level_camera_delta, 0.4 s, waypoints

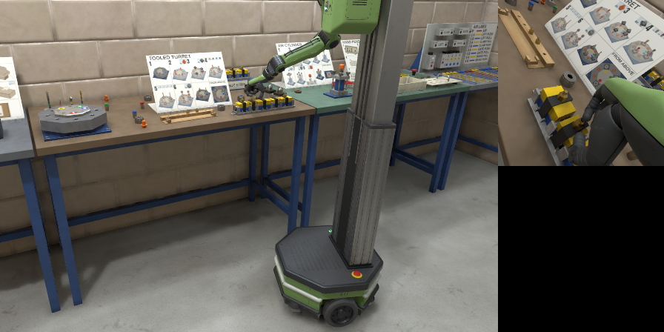R 38 543 2054, -6 100 1, -90 -6 43, 8, tips 18 30 107, 19 62 102, 6 44 74, -10 40 66. Base. Camera 1472, 1 41 91, 100 -3 0

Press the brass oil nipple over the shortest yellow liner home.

R498490500500502497510t500496500i497513512m500500500r500500499 B500500501
